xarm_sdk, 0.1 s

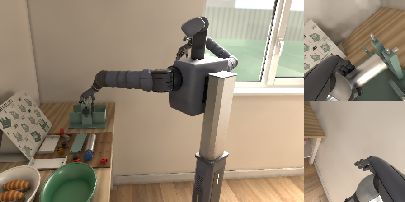R 457 -336 417, 0 0 -100, 100 0 0, 96, tips 15 -12 123, 21 106 124, 4 106 125, -13 107 122, -28 104 102. L 713 308 121, 0 0 -100, -58 -81 0, 33, tips 14 -23 124, 20 -71 125, 4 -71 126, -13 -72 121, -28 -71 109. Base. Camera -731 971 731, 71 -61 -34, -64 -77 4
right.set_servo_cartesian([457.0, -335.9, 417.5, -179.9, 0.0, 90.0])
right.set_gripper_position(850)
right.move_thumb(14.9, -12.0, 123.1)
right.move_index(21.1, 105.6, 124.2)
right.move_middle(3.9, 106.3, 125.3)
right.move_ring(-12.6, 106.7, 121.6)
right.move_little(-28.1, 104.4, 102.2)
left.set_servo_cartesian([713.2, 308.2, 120.9, -179.8, 0.2, -35.5])
left.set_gripper_position(294)
left.move_thumb(14.4, -22.8, 123.9)
left.move_index(20.3, -71.1, 125.2)
left.move_middle(3.5, -71.0, 125.5)
left.move_ring(-12.7, -71.8, 121.2)
left.move_little(-27.8, -70.8, 109.3)
base.move(0.0, 0.0, 0.0)

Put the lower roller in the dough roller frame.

right.set_servo_cartesian([455.7, -336.2, 417.9, -180.0, 0.0, 90.0])
left.set_servo_cartesian([711.9, 308.3, 95.5, -179.7, 0.2, -35.5])
left.set_gripper_position(164)
left.move_thumb(14.9, -62.7, 107.4)
left.move_index(20.2, -48.5, 117.7)
left.move_middle(4.5, -58.5, 121.8)
left.move_ring(-11.9, -65.3, 119.5)
left.move_little(-27.3, -67.8, 109.1)
